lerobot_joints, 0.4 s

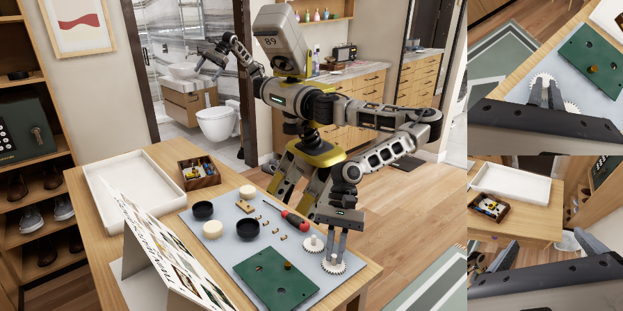R joints 92 116 -34 129 -64 87 -9, 266 -391 1155, 73 7 -68, 38 -86 33, 110. L joints 87 112 -100 114 -126 52 56, 340 593 856, 48 39 -78, 63 -78 0, 13. Torso joints 327. Base. Camera 751 995 1408, -36 -83 -43, -90 43 -8
{"right_j1.pos": 91.6, "right_j2.pos": 116.4, "right_j3.pos": -33.9, "right_j4.pos": 128.6, "right_j5.pos": -63.6, "right_j6.pos": 87.1, "right_j7.pos": -8.7, "right_grip.pos": 100, "left_j1.pos": 86.9, "left_j2.pos": 111.9, "left_j3.pos": -100.0, "left_j4.pos": 114.3, "left_j5.pos": -126.3, "left_j6.pos": 51.6, "left_j7.pos": 56.2, "left_grip.pos": 12, "t1.pos": 327.0, "forward.pos": 0.0, "left.pos": 0.0, "turn_left.pos": 0.0}

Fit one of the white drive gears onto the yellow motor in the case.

{"right_j1.pos": 91.7, "right_j2.pos": 116.4, "right_j3.pos": -34.0, "right_j4.pos": 128.6, "right_j5.pos": -63.6, "right_j6.pos": 87.0, "right_j7.pos": -8.8, "right_grip.pos": 100, "left_j1.pos": 87.1, "left_j2.pos": 112.7, "left_j3.pos": -96.0, "left_j4.pos": 115.3, "left_j5.pos": -123.1, "left_j6.pos": 55.0, "left_j7.pos": 53.6, "left_grip.pos": 0, "t1.pos": 327.0, "forward.pos": 0.0, "left.pos": 0.0, "turn_left.pos": 0.0}
